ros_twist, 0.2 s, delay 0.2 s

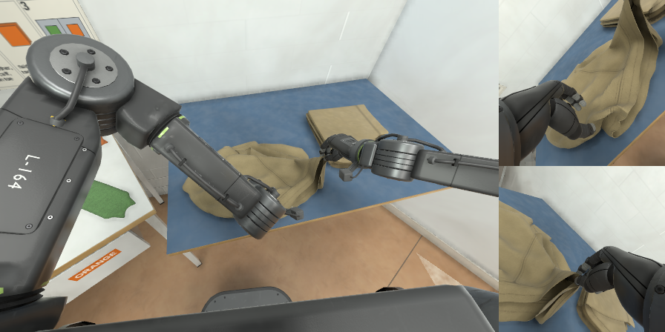R 460 -260 143, 24 5 -97, 95 20 25, 0, tips 13 40 103, 18 50 105, 3 41 106, -11 39 102, -23 40 92. L 365 -50 87, 3 0 -100, -100 0 -3, 34, tips 13 -16 104, 18 -62 105, 4 -63 105, -11 -63 102, -23 -64 92. Base. Head -5 52. Camera 128 -9 567, 60 -6 -79, -9 -100 0

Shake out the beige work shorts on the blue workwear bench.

right_twist: {linear: {x: 0.000, y: 0.000, z: 0.000}, angular: {x: 0.00, y: 0.00, z: 0.00}}
right_gripper: {position: 0.000}
right_thumb: {thumb_x: 0.000, thumb_y: 0.000, thumb_z: 0.000}
right_index: {index_x: 0.000, index_y: 0.000, index_z: 0.000}
right_middle: {middle_x: 0.000, middle_y: 0.000, middle_z: 0.000}
right_ring: {ring_x: 0.000, ring_y: 0.000, ring_z: 0.000}
right_little: {little_x: 0.000, little_y: 0.000, little_z: 0.000}
left_twist: {linear: {x: -0.024, y: -0.010, z: -0.017}, angular: {x: 0.00, y: 0.00, z: 0.00}}
left_gripper: {position: 0.034}
left_thumb: {thumb_x: 0.000, thumb_y: 0.000, thumb_z: 0.000}
left_index: {index_x: 0.000, index_y: 0.000, index_z: 0.000}
left_middle: {middle_x: 0.000, middle_y: 0.000, middle_z: 0.000}
left_ring: {ring_x: 0.000, ring_y: 0.000, ring_z: 0.000}
left_little: {little_x: 0.000, little_y: 0.000, little_z: 0.000}
cmd_vel: {linear: {x: 0.000, y: 0.000}, angular: {z: 0.00}}
head: {pan: 0.00, tilt: 0.00}
